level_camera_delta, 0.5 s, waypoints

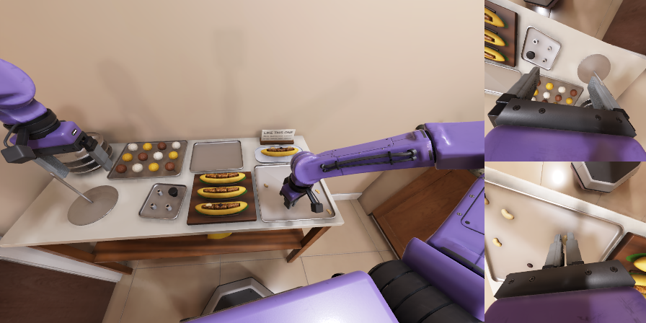R 176 552 287, 0 100 0, -86 0 -52, 11. L -407 326 270, 0 100 0, -98 0 -22, 94. Base. Camera 591, 0 74 67, 100 0 0

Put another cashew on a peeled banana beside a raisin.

R383452491501431500499 L500500500 B500500500
